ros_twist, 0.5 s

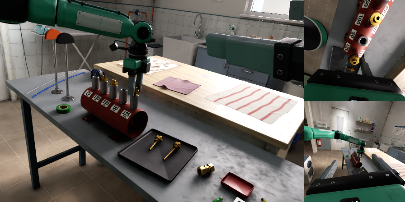R 480 -52 1282, 15 99 -7, 94 -12 33, 110. L 683 461 994, 0 0 -100, 90 44 0, 39. Camera 247 -172 1291, 58 71 -40, 80 -60 11

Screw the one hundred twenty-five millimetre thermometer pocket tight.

right_twist: {linear: {x: 0.000, y: 0.000, z: 0.000}, angular: {x: 0.00, y: 0.00, z: 0.00}}
right_gripper: {position: 0.110}
left_twist: {linear: {x: 0.000, y: 0.002, z: -0.001}, angular: {x: 0.00, y: 0.01, z: -0.61}}
left_gripper: {position: 0.000}
